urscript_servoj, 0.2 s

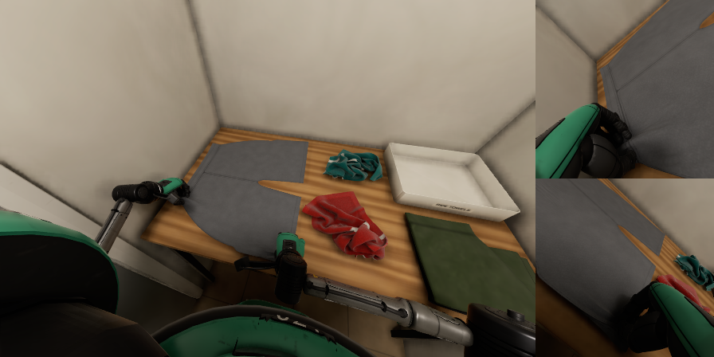R joints 35 27 -88 119 -4 -88 83, 305 30 16, -2 0 -100, 99 11 -2, 0, tips 14 48 121, 18 59 125, 4 57 124, -12 54 122, -28 56 109. L joints -16 27 23 105 38 -54 -11, 419 442 16, 6 1 -100, -100 -6 -6, 19, tips 16 -33 123, 21 -66 125, 4 -68 125, -12 -62 122, -27 -65 109. Torso joints 332. Base. Head 14 46. Camera 123 19 587, 63 17 -76, 25 -97 -2
servoj([0.6024, 0.4642, -1.5333, 2.0749, -0.0693, -1.5408, 1.4525]) # right
rq_move(255) # right
set_thumb([0.014, 0.048, 0.121]) # right
set_index([0.018, 0.059, 0.125]) # right
set_middle([0.004, 0.057, 0.124]) # right
set_ring([-0.012, 0.054, 0.122]) # right
set_little([-0.028, 0.056, 0.109]) # right
servoj([-0.2789, 0.4660, 0.3960, 1.8286, 0.6706, -0.9508, -0.1993]) # left
rq_move(206) # left
set_thumb([0.016, -0.033, 0.123]) # left
set_index([0.021, -0.066, 0.125]) # left
set_middle([0.004, -0.068, 0.125]) # left
set_ring([-0.012, -0.062, 0.122]) # left
set_little([-0.027, -0.065, 0.109]) # left
set_torso([0.332])
set_base([0.000, 0.000, 0.0000])
set_head([0.2509, 0.7989])

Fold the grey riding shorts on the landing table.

servoj([0.6030, 0.4622, -1.5330, 2.0725, -0.0679, -1.5412, 1.4516]) # right
set_thumb([0.020, 0.076, 0.103]) # right
set_index([0.020, 0.037, 0.115]) # right
set_middle([0.005, 0.048, 0.120]) # right
servoj([-0.2784, 0.4658, 0.3928, 1.8186, 0.6708, -0.9494, -0.2029]) # left
rq_move(177) # left
set_thumb([0.015, -0.024, 0.124]) # left
set_index([0.021, -0.070, 0.125]) # left
set_middle([0.004, -0.070, 0.125]) # left
set_ring([-0.012, -0.069, 0.122]) # left
set_little([-0.027, -0.071, 0.109]) # left
set_base([0.000, 0.000, 0.0002])
